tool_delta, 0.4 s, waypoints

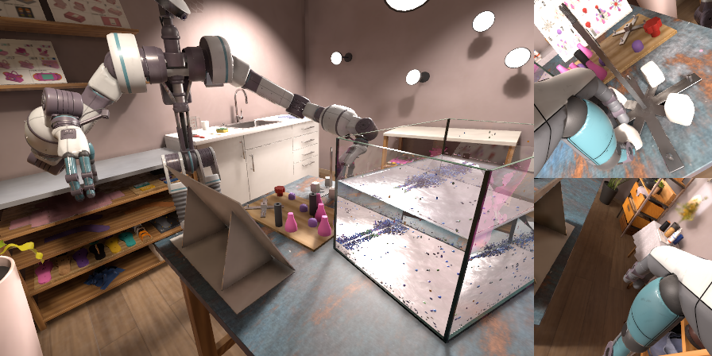R -525 218 643, 0 100 0, 47 0 -88, 119, tips 21 -14 152, 30 130 154, 6 130 155. L 334 420 1042, -1 100 0, 78 1 63, 31, tips 21 -33 153, 29 -84 155, 6 -84 155. Camera 470, -2 34 94, 100 7 0

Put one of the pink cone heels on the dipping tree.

R500500500t500500500i500500500 L497479460500500499516t500510500i500491499m500490499
